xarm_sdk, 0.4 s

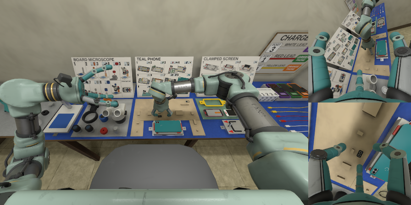R 499 -54 56, 20 -16 -97, -97 7 -21, 71, tips 0 -44 147, 37 22 147, -38 22 147. L 405 170 331, 36 -90 -26, -92 -38 3, 142, tips 0 82 147, 71 -41 147, -71 -41 147. Base. Head 0 49. Camera 104 2 600, 66 0 -75, 0 -100 0
right.set_servo_cartesian([498.8, -54.2, 56.2, -167.6, -7.9, -96.1])
right.set_gripper_position(427)
right.move_thumb(0.0, -44.2, 146.6)
right.move_index(37.5, 21.9, 146.6)
right.move_middle(-37.8, 21.7, 146.6)
left.set_servo_cartesian([405.3, 169.8, 330.8, 173.7, -75.1, -61.6])
left.set_gripper_position(850)
left.move_thumb(0.0, 82.0, 146.6)
left.move_index(71.1, -41.0, 146.5)
left.move_middle(-71.1, -41.1, 146.5)
base.move(0.0, 0.0, 0.0)
head.move(-0.1, 48.7)

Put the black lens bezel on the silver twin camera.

right.set_servo_cartesian([504.1, -52.3, 44.3, -169.6, -17.3, -97.2])
right.set_gripper_position(430)
right.move_thumb(0.0, -44.3, 146.5)
right.move_index(37.6, 21.4, 146.4)
right.move_middle(-38.3, 21.9, 146.2)
left.set_servo_cartesian([404.5, 169.0, 331.1, 174.2, -75.1, -62.1])
base.move(0.1, 0.0, 0.0)
head.move(-0.2, 48.6)
